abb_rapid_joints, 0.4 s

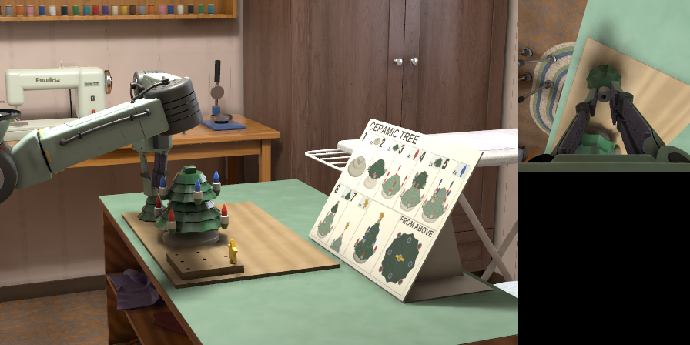R joints 13 106 -89 97 -74 89 -23, 639 314 86, 0 0 -100, 95 30 0, 20. Torso joints 588. Base. Camera 61 -1482 535, 42 88 -22, 90 -43 0
MoveAbsJ [12.6,106.4,-89.0,97.1,-73.7,89.1,-23.2], vmax, fine, tool0;
g_MoveTo 20.0;
Set_torso [587.7];
Set_base [0.0,0.0,0.0];

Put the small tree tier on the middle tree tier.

MoveAbsJ [12.7,107.1,-88.2,96.8,-72.9,89.8,-23.7], vmax, fine, tool0;
g_MoveTo 0.1;
